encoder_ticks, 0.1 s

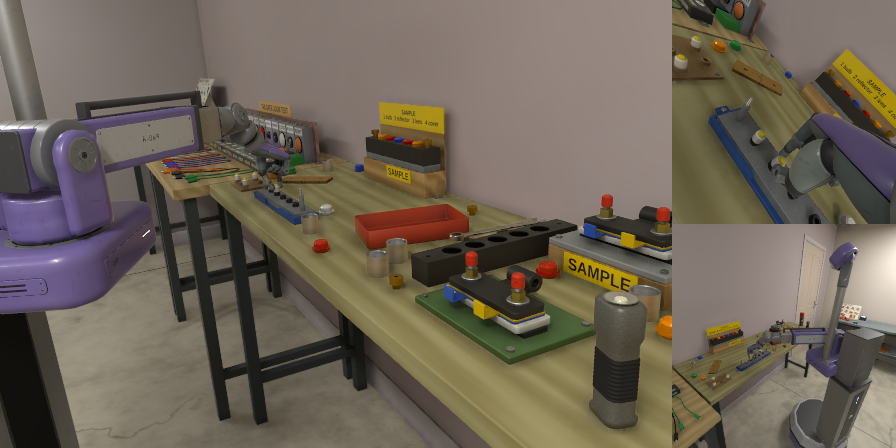R joints -67 88 65 -17 -52 29, 335 602 54, 3 4 -100, 71 70 5, 0, tips 15 38 122, 15 65 122, 7 32 70, -8 28 64, -17 31 57. Torso joints 668. Base. Camera 540 -893 387, -3 96 -29, 100 1 -8
1284,3052,65,1850,1461,2378,0,15,38,122,15,65,122,7,32,70,-8,28,64,-17,31,57,668,0,0,2048

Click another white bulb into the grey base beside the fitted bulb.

1284,3051,65,1850,1462,2377,0,18,61,110,19,42,115,7,32,71,-9,29,64,-16,30,58,668,0,0,2048
